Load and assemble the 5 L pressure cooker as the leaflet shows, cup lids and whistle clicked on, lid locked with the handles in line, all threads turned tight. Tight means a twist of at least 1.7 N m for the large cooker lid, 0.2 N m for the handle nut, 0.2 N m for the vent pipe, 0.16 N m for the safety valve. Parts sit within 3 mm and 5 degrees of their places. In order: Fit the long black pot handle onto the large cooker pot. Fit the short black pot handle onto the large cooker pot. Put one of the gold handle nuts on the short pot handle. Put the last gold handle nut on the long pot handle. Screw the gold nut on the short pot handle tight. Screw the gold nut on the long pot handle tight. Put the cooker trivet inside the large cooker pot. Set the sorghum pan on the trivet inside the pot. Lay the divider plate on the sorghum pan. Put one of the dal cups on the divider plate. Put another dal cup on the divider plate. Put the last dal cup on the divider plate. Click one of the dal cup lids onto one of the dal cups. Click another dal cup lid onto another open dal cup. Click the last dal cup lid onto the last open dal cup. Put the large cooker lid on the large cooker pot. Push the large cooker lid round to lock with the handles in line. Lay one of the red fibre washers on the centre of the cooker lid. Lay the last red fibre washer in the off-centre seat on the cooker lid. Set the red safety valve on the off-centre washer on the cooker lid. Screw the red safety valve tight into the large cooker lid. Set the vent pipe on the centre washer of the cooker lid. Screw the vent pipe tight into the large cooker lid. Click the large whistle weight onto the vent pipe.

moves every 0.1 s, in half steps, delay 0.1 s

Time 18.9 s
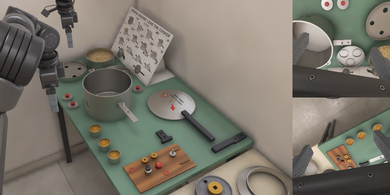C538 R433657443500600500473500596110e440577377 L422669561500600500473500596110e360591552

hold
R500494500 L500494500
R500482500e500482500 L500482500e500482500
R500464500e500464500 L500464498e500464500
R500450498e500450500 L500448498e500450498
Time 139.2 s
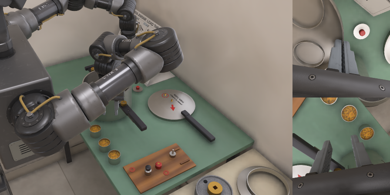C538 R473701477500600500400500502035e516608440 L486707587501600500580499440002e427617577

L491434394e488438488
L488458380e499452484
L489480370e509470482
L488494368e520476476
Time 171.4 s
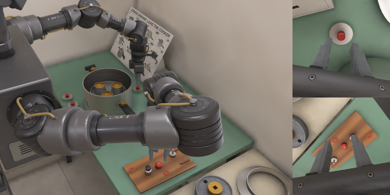C538 R517701422500600500400500502035e530610367 L499734577500600500510500401033e444638565

L502540500
L502548502
L500544502500500498500
L500534500
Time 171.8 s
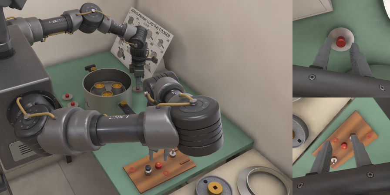C538 R517701422500600500400500502035e530610367 L499742577500600500510500401033e445643563

L500518500
hold
hold
L500500500500500500466
hold
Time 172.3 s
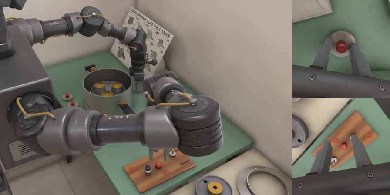C538 R517701422500600500400500502035e530610367 L499745577501600500510500401033e446646563

hold
hold
hold
hold
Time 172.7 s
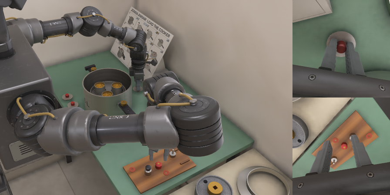C538 R517701422500600500400500502035e530610367 L499745577500600500510500401016e446646563

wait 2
L500486498
L500468498
L500436500500502500500
L498410500
L498384498500502500500
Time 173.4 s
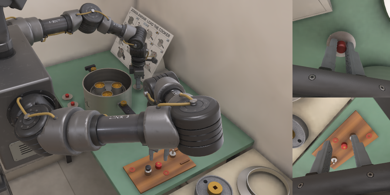C538 R517701422500600500400500502035e530610367 L499737577501600500509500400016e444638565

L493374493500504502500
L485372482
L474380468498504502500
L455398449
